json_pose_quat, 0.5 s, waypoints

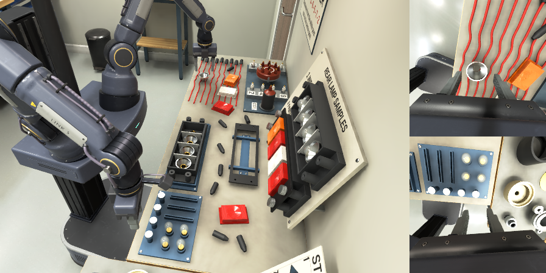R 403 -346 133, 0 0 -100, 34 -94 0, 37. L 292 535 69, 1 0 -100, 94 33 1, 68. Base. Camera 681 -679 773, -22 71 -67, 95 31 2
{"right": {"position": [0.403, -0.346, 0.133], "rotation": [0.002, 0.985, 0.171, 0.000], "gripper": 0.037}, "left": {"position": [0.292, 0.535, 0.069], "rotation": [0.001, 0.579, 0.815, 0.003], "gripper": 0.068}, "base": [0.000, 0.000, 0.000]}

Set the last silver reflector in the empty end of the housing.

{"left": {"position": [0.290, 0.535, 0.034], "rotation": [0.000, 0.579, 0.815, -0.001]}}
